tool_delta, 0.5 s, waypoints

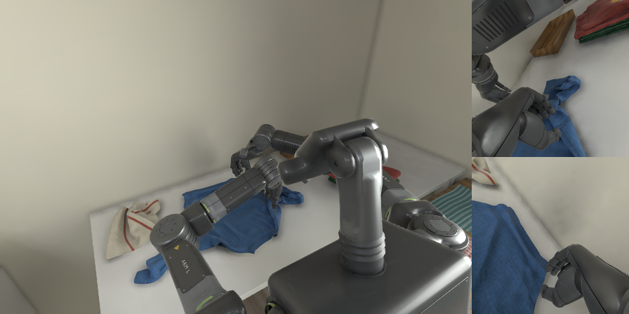R -8 626 905, 0 100 -1, -78 1 63, 26, tips 15 26 124, 21 67 126, 4 68 126, -12 68 122, -28 70 109. L 106 615 715, 0 100 -1, -19 -1 -98, 26, tips 15 -26 124, 21 -67 126, 4 -68 126, -12 -68 122, -28 -70 110. Base. Camera 675, -2 51 86, 100 5 0

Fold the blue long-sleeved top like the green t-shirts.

R500503531499499500501t500500500i500500500m500500500r500500500l500500500 L502498536501500501501t500500500i500500500m500500500r500500500l500500500 B500500500
